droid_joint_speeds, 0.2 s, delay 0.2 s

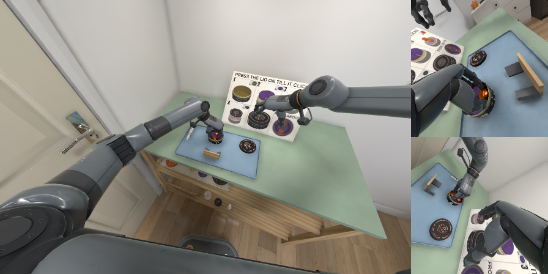R joints 113 78 -131 99 -35 20 116, 608 -196 1008, 26 -10 -96, 51 86 5, 96, tips 17 -13 122, 29 105 124, 6 107 124, -13 40 67. L joints 52 31 -49 74 85 -65 -47, 623 28 837, 0 -1 -100, -9 100 -1, 12, tips 16 -27 123, 25 -66 125, 6 -45 64, -14 -43 57. Torso joints 649. Base. Camera 127 11 1401, 65 9 -75, 14 -99 0

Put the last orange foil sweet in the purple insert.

[0.00, 0.00, 0.00, 0.00, 0.00, 0.00, 0.00, 0.00, 0.000, 0.000, 0.000, 0.000, 0.000, 0.000, 0.000, 0.000, 0.000, 0.000, 0.000, 0.000, 0.03, 0.06, 0.04, 0.09, 0.02, -0.08, 0.05, 0.85, 0.000, 0.005, 0.000, 0.000, 0.000, 0.000, 0.000, 0.000, 0.005, 0.000, 0.000, 0.000, 0.000, 0.000, 0.000, 0.00]
